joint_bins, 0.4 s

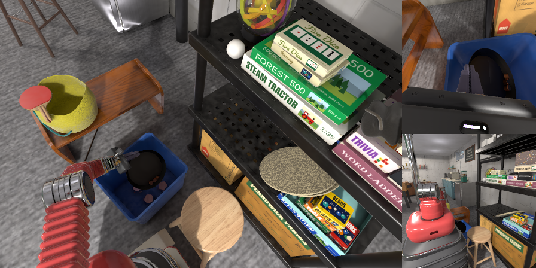R joints -71 102 51 -93 36 -19, 397 621 365, 68 19 -71, 0 -97 -26, 2. Camera 289 22 1567, 34 35 -87, 78 -62 6

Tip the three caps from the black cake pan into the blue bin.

137 152 128 48 139 251 0
